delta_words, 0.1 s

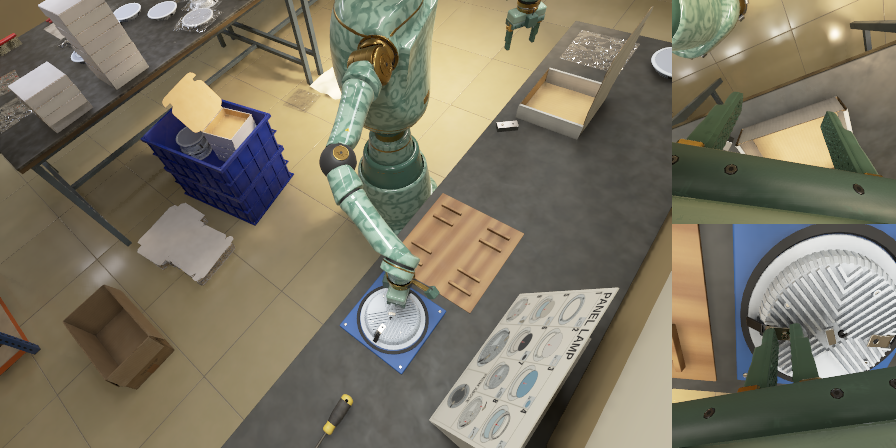R 11 1029 414, -1 100 -1, -34 -1 -94, 13. L 502 901 1283, 1 100 0, 97 -1 26, 80. Base. Camera 1087, -14 83 54, 99 17 0

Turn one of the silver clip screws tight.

R right 0 tipaway 0 open 9 L right 0 B500500500
